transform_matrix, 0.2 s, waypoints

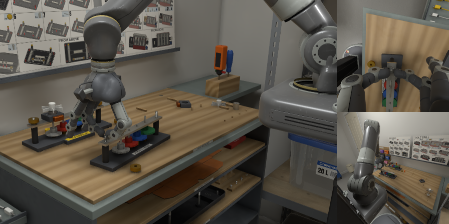R 490 365 980, 0 -1 -100, 100 6 0, 7, tips 0 -18 158, 30 95 176, 0 12 160, -30 95 176. Base. Camera -183 1071 1375, 53 -79 -32, -82 -57 4
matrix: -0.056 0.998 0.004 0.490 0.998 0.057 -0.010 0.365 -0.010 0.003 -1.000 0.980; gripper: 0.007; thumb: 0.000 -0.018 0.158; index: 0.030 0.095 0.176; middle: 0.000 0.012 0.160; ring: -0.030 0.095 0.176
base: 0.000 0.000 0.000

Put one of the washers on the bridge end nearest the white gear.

matrix: -0.062 0.998 0.003 0.490 0.998 0.062 0.000 0.365 0.000 0.003 -1.000 0.969; gripper: 0.000; thumb: 0.000 -0.014 0.156; middle: 0.000 0.007 0.157
base: 0.000 0.000 0.001
